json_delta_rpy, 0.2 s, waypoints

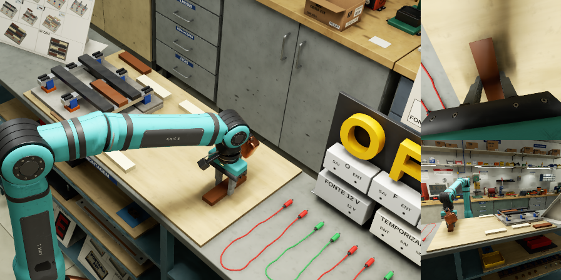R 594 -119 893, 0 0 -100, -13 99 0, 37. Camera -250 -962 2119, 51 55 -66, 77 -64 5

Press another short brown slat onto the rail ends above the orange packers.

{"arm": {"position": {"x": -9.3, "y": 33.1, "z": 77.1}, "rotation": {"roll": 0.0, "pitch": -0.2, "yaw": 10.4}, "grip": 0.25}}
